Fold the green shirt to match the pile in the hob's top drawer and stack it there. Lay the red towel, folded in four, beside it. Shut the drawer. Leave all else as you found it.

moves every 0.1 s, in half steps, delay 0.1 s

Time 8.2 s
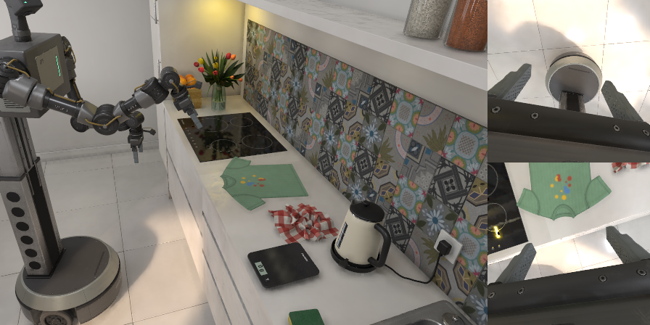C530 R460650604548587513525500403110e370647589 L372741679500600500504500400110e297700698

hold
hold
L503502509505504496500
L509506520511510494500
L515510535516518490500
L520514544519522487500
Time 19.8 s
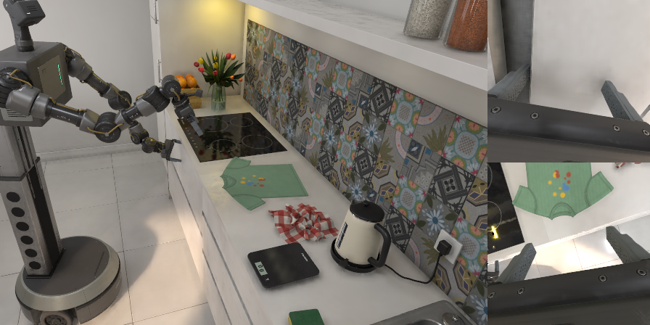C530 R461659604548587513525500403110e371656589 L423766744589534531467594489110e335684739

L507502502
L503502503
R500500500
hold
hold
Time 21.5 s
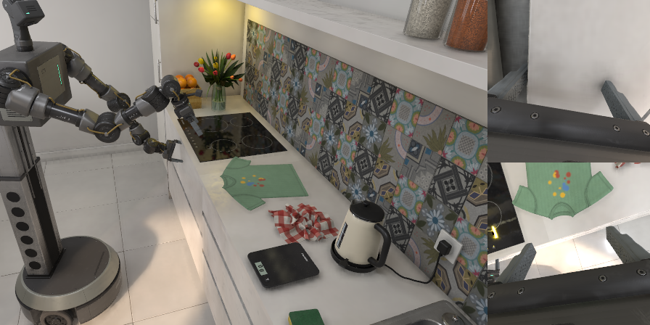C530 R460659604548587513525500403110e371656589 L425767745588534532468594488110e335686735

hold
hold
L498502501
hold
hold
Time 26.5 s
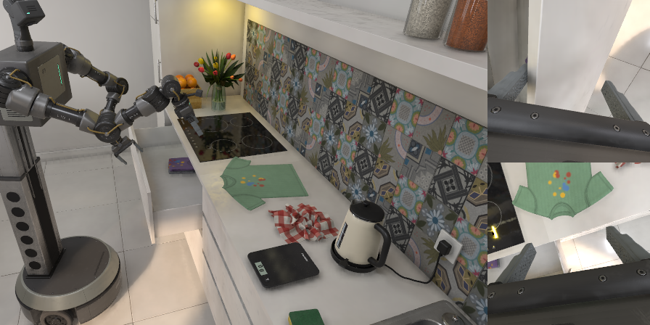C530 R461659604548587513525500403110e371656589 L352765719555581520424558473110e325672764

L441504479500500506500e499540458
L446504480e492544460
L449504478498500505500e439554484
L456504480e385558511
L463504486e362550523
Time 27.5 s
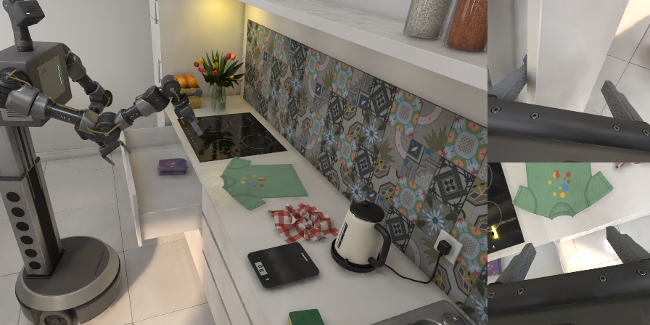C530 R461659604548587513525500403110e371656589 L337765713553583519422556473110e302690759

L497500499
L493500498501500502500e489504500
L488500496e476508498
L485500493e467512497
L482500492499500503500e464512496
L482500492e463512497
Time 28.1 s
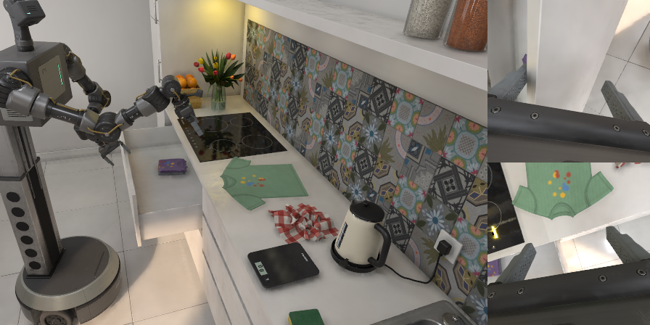C530 R461659604548587513525500403110e371656589 L336765713552583519422556472110e299690758

L483500494e462510495
L483502495e462510495
L485502495e464508494
L483500494e467508493
L483500494499500503500e470508494
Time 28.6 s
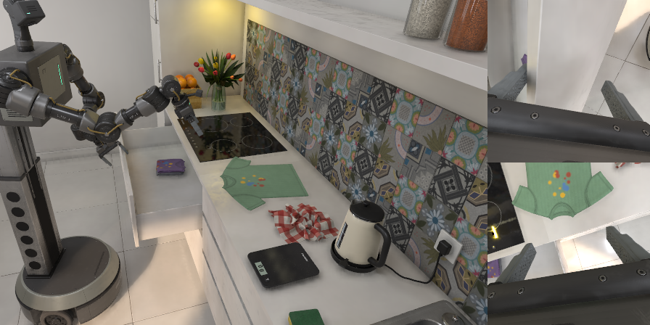C530 R461659604548587513525500403110e371656589 L333765712552584519421555472110e290693758

L483500494e472508493
L483500494e472508493
L483502494e471506491
L483502494e471506491
L483500494501500502500e474506493
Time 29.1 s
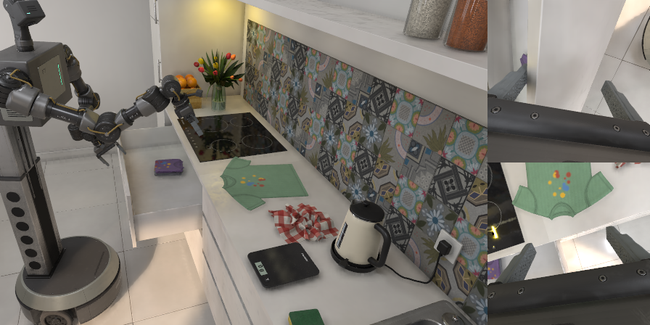C530 R461659604548587513525500403110e371656589 L330765711551584519421554472110e284694756

L483500494e474506493
L483500495e475506494
L485500493e475506494
L483500494499500503500e475504494
L483500494e476504494
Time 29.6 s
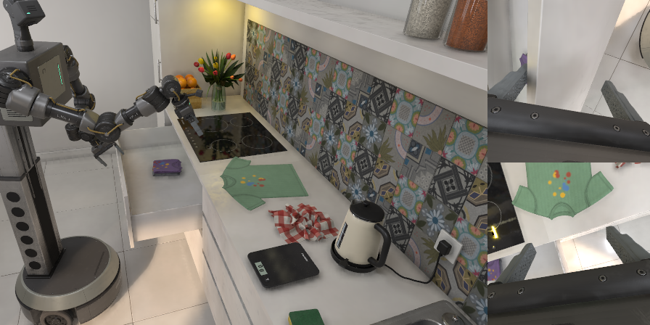C530 R461659604548587513525500403110e371656589 L327765710550585519420553472110e278695755

L483500494e476504494
L483502494e478504491
L483502494e478502493
L483502494e478502493
L483500494e478502493
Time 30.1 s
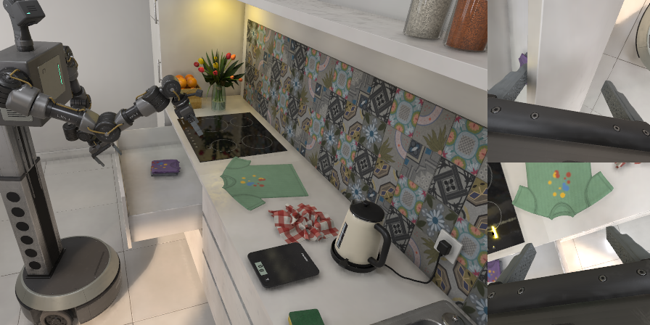C530 R461659604548587513525500403110e371656589 L324765709549585518420553471110e273696753

L483500494499500503500e478502493
L483500494e479502495
L483500494e480502492
L483502495501502502500e480502492
L483500495e480502492
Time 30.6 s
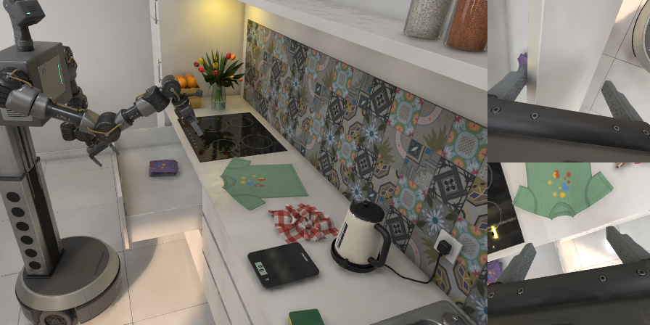C530 R461659604548587513525500403110e371656589 L321764707549586518420552471110e268697752

L483500494e480502492
L483500494499500503500e482502492
L483502494e482500492
L483502494e482500492
L483502494e482500492
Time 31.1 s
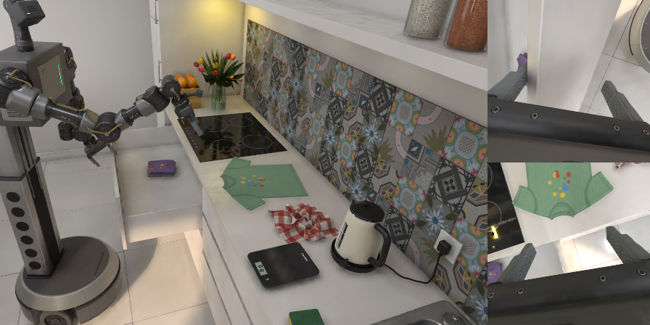C530 R461659604548587513525500403110e371656589 L319764706548586517419551471110e264697750

L483500494499500503500e483500494
L483500495e485500493
L483500495e485500493
L483500495501500502500e482500492
L485500495e479498491
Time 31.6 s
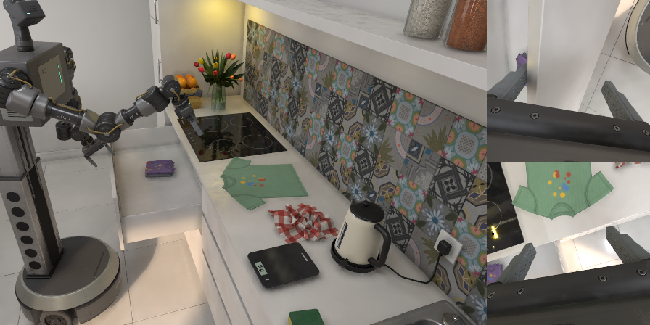C530 R461659604548587513525500403110e371656589 L315764705547587517419550471110e260697749

L485502495e479498491
hold
hold
hold
hold
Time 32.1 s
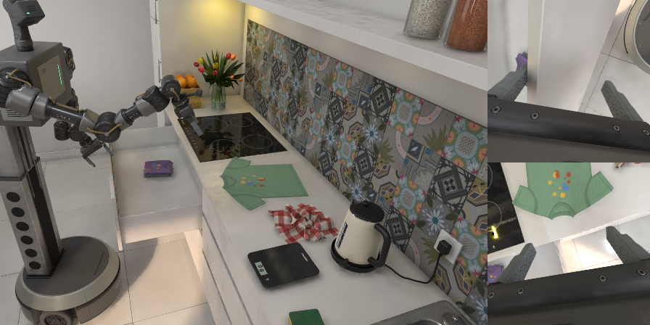C530 R461659604548587513525500403110e371656589 L314764705547587517419550470110e257697747

R500494500 L497496499
R500480500e500480500 L497482499e500482500
R498462501e500462500 L497462499e500462500
R497450499e500450500 L497452499e501448502
R497454499e498454501 L498454501e501450502
R500466500e499466498 L500466500e501462502
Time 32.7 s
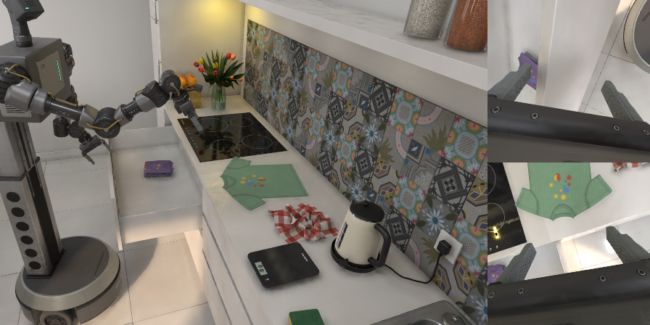C530 R460653604548587513525500403110e371650589 L313758704546587517418550471110e257691747

L503482501
R500498500
hold
hold
hold
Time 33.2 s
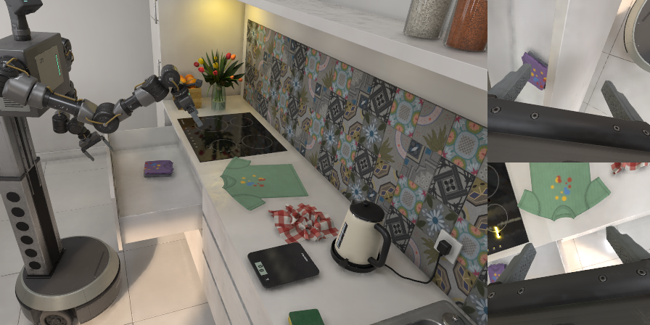C530 R460649604548587513525500403110e371646589 L313754704546587517418550471110e257686747

R500498500
Le471496491
L499500498e446492480
Le429490471
Le430490466
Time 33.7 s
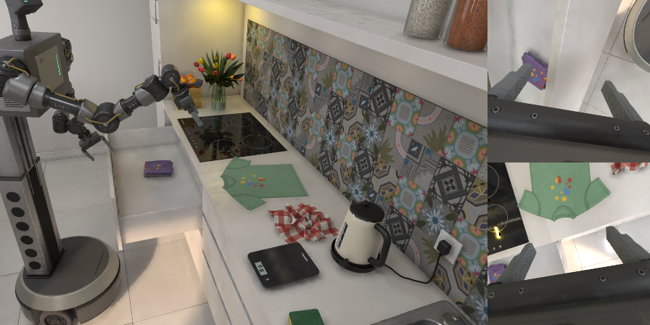C530 R461649604548587513525500403110e371645589 L313754704546587517418549471110e252686746

Le430490462
Le432490455
Le437490451
Le439488444
Le441488439
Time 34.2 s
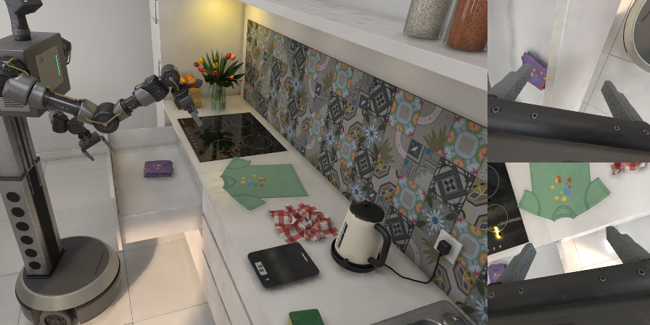C530 R460649604548587513525500403110e371645589 L313754704546587517418549471110e236683735

L500498500e444486435
L501488502498496494500e457488452
L503474503496490489500e471486472
L510458503495484481500
L512450504493480475500
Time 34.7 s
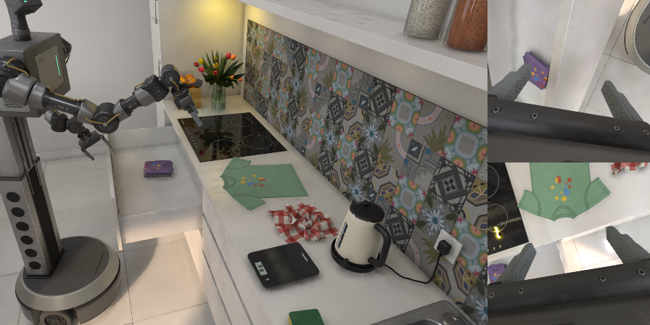C530 R460649604548587513525500403110e371646589 L314752704548586517421552468110e225680723

L512454504493478475500
L513462506489476476500
L513472506486474484500
L512480508481472490500
L512486510478470493500
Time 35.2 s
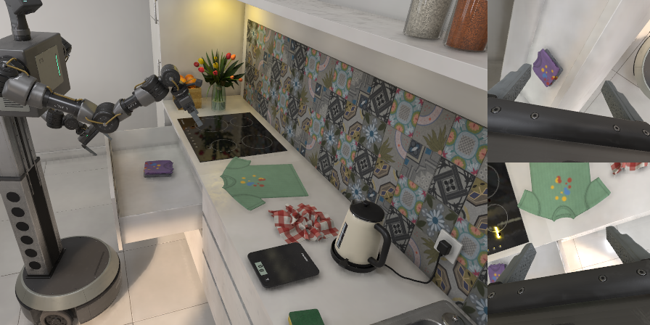C530 R460649604548587513525500403110e371645589 L316742706560577521439561450110e221678720

L515488512478470493500
L517488511479472495500
L517488513479472495500
L516490515479472495500
L518490515479470495500
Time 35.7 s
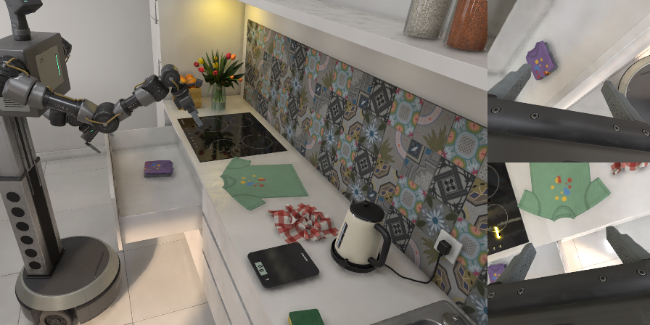C530 R460649604548587513525500403110e371645589 L320739708558578522457552427110e222679719

L521492518477472496500
L522492520476472494500
L523494521479472495500
L525494523479470495500
L527494522479470495500
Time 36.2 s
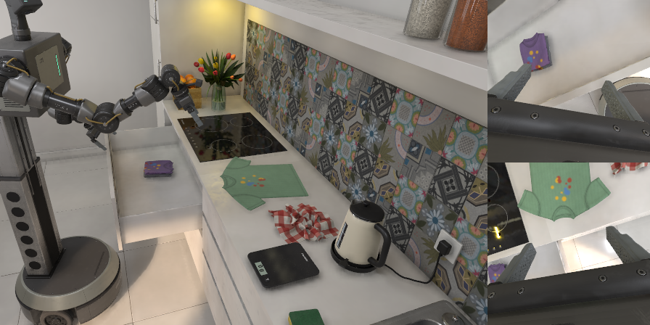C530 R461649604548587513525500403110e371645589 L325737713557580521479538410110e226681722

L528494524479472495500
L529496526477472496500
L528496530478472499500e539508554
L529498538479476508500e553504570
L530500547481480518500e562492599
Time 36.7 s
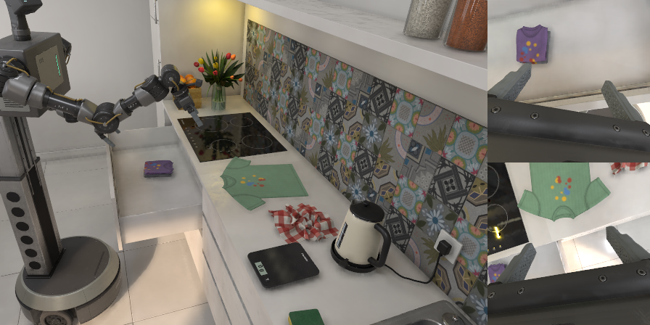C530 R460649604548587513525500403110e371645589 L332736719554582520503521402110e233684730

L526500542487486517500e555476608
L514498531492490512500e541464600
L510498516496496506500e534462586
L507498508495498504500e534464575
L504500511496498506500e540468568
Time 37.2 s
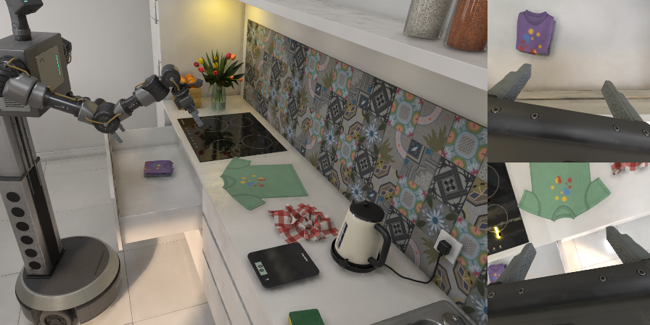C530 R461649604548587513525500403110e371645589 L337735728544588517514512402110e244679751

L500502513496496506500e549476559
L499504513496496506500e558484547
L500506517496496506500e563488538
L499506520495498508500e560490531
L499506522495496508500e560488529
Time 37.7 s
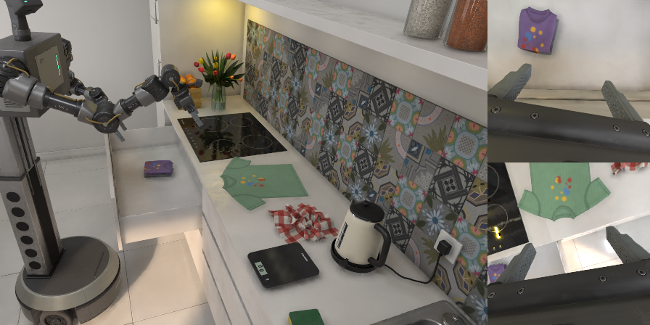C530 R461649604548587513525500403110e371646589 L339735731540590517516511402110e256674765

L509504541492492512500e577478540
L517504570487488517500e592446564
L525504595485484523500e591418579
L525504602484484525500e574416569
L524502594485484523500e553436546
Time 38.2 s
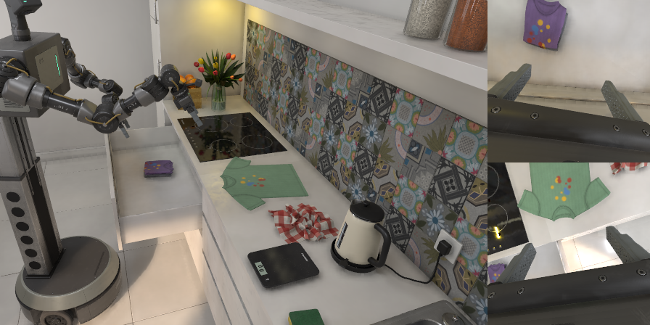C530 R460649604548587513525500403110e371645589 L342735744529595512523506403110e274664777

L522498583488486519500e545446535
L518498566490490514500e534460524
L514498550493492511500
L509500529
L505500513499498503500
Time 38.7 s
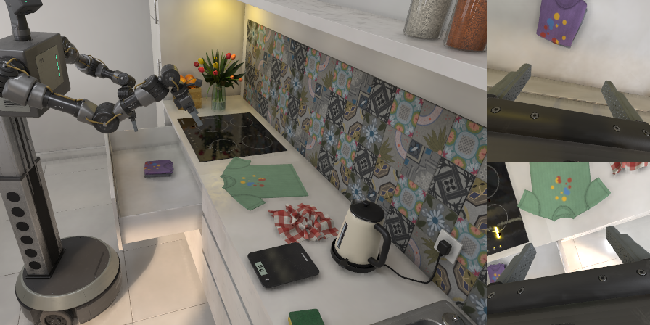C530 R460649604548587513525500403110e371646589 L347736763514599505533500406110e284652785

hold
hold
L499498498
L501498497
L512500493499502496500
